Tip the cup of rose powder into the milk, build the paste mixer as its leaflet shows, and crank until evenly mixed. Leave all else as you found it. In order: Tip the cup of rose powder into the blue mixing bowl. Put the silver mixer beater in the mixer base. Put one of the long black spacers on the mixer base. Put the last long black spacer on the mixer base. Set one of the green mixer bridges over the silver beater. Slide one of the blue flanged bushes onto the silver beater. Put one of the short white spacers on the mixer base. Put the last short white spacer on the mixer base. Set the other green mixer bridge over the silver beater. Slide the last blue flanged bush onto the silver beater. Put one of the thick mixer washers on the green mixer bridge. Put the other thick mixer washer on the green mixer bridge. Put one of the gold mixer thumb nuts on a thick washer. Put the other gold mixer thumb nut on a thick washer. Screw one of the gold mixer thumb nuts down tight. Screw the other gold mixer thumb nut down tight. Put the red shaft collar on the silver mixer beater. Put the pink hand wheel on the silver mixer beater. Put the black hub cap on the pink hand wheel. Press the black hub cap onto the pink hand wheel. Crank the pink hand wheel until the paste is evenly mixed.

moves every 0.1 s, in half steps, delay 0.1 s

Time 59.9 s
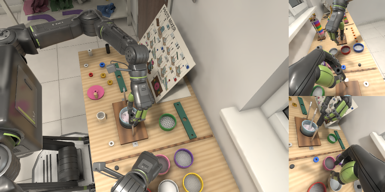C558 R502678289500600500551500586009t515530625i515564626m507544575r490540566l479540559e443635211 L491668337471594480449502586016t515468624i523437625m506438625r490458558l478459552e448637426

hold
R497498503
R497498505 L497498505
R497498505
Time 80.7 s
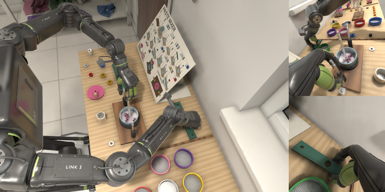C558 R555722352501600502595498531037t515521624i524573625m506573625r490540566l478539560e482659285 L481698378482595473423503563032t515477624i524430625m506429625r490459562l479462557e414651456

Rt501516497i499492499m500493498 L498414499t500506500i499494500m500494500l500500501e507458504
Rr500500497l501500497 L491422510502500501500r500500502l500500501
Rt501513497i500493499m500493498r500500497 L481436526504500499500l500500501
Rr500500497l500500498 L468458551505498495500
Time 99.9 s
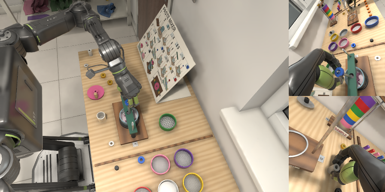C558 R521716195504600500600496508018t515530625i523562625m506562626r490540566l479539559e429636205 L487681358503600499434502575023t516473624i523435626m506436625r490457556l478458550e433641444

Rt501508498i500498499m500497498r500500497l500500497 L494546498
Rt501510498i500495499m500494499 L494548498
Rm500495499r500500497l501500497 L496544499
Rt500504499i499497500m500496499r500500497 L496536499
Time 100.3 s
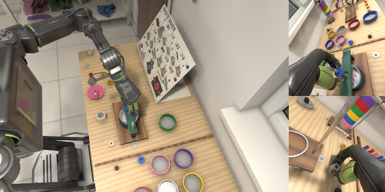C558 R521716195504600500600496508015t515532624i524562625m506563625r490540563l479539556e429636205 L486693358503600499434502575023t515473624i523435626m506435626r490457556l478458550e432648444

Rr500500497l500500498 L498524499
Rr500500497l500500498 L498512499
Rt500505498i500498499r500501498l500501498 L498506499
L498504499
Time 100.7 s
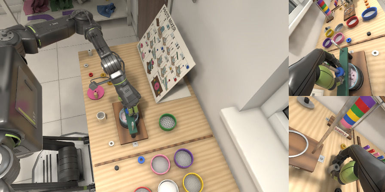C558 R521716195504600500600496508016t515531624i523562625m507562625r491540559l479540554e429636205 L486697357503600499434502575023t515473624i523435626m506435626r490457556l478458550e432651443

L498502501
Rr499501499l500501499 L497500505
L497500503
R499496502 L496502499
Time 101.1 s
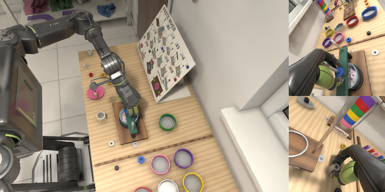C558 R521716195504600500600496508016t515531624i524562625m507562625r490541558l479541553e429636205 L486697358503600499434502575023t515473624i523435626m506435626r490457556l478458550e432651443

L496504499
L498504501
hold
hold
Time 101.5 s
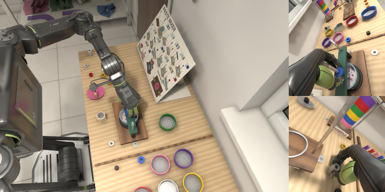C558 R521716195504600500600496508016t515531624i524562625m507562625r490541558l478541552e429636205 L486698357503600499434502575023t515473624i523435626m506435626r490457556l478458550e432651443

hold
L499502502
hold
Lt499491498m500504498
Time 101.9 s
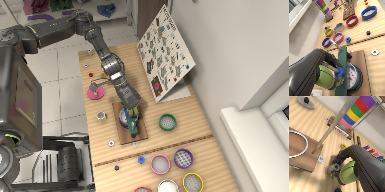C558 R521716195504600500600496508016t515531624i524562625m507562625r490541558l478541552e429636205 L486698357503600499434502575023t515473624i523435626m506435625r490457556l478458550e432651443

hold
hold
hold
hold
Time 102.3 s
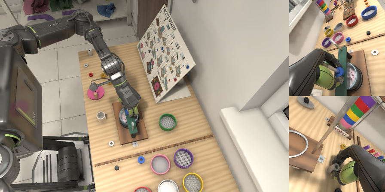C558 R521716195504600500600496508016t515531624i524562625m507562625r490541558l478541552e429636205 L486698357503600499434502575023t515473624i523435626m506435625r490457556l478458550e432652443

hold
hold
hold
hold
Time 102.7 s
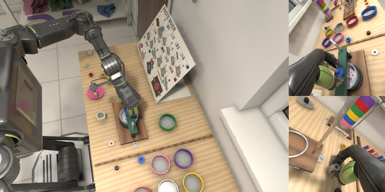C558 R521716195504600500600496508016t515531624i524562625m507562625r490541558l478541552e429636205 L486698357503600499434502575023t515473624i523435626m506435625r490457556l478458550e432652443

hold
hold
hold
hold
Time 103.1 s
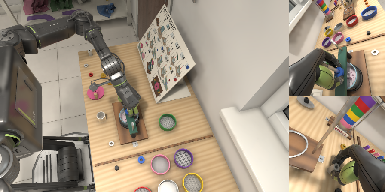C558 R521716195504600500600496508016t515531624i524562625m507562625r490541558l478541552e429636205 L486698357503600499434502575023t515473624i523435626m506435625r490457556l478458550e432652443

hold
hold
hold
hold
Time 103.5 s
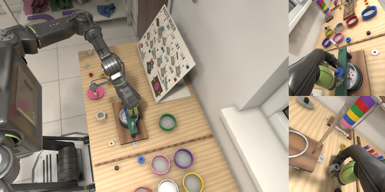C558 R521716195504600500600496508016t515531624i524562625m507562625r490541558l478541552e429636205 L486698357503600499434502575023t515473624i523435626m506435625r490457556l478458550e432652443

hold
hold
hold
Rt501505499m499496498r500501499
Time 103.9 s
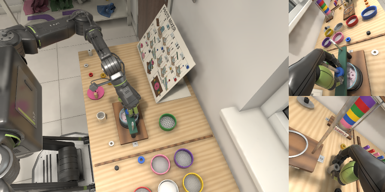C558 R521716195504600500600496508016t515531624i524562625m507562625r490541558l478541552e429636205 L486698357503600499434502575023t515473624i523435626m506435625r490457556l478458550e432652443

hold
hold
hold
hold
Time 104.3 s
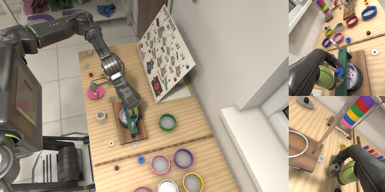C558 R521716195504600500600496508016t515531624i524562625m506561625r490542557l478541552e429636205 L486698357503600499434502575023t515473624i523435626m506435625r490457556l478458550e432652443

hold
hold
hold
Lt501491498i499505498
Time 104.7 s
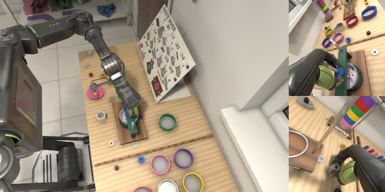C558 R521716195504600500600496508016t515531624i524562625m506561625r490542557l478541552e429636205 L486698357503600499434502575023t515473624i523435626m506435625r490457556l478458550e432652443

hold
hold
hold
hold
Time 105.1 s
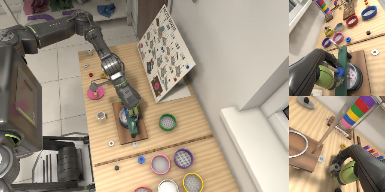C558 R521716195504600500600496508016t515531624i524562625m506561625r490542557l478541552e429636205 L486698357503600499434502575023t515473624i523435625m506435625r490457556l478458550e432652443

hold
hold
hold
hold
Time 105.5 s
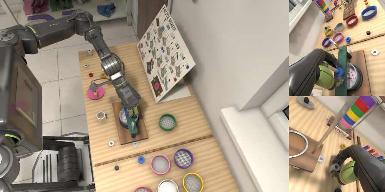C558 R521716195504600500600496508016t515531624i524562625m506561625r490542557l478541552e429636205 L486698357503600499434502575023t515473624i523435625m506435625r490457556l478458550e432652443

hold
hold
R498496501
R496490501t499505499m501497499 L498504501t500492498m501503499
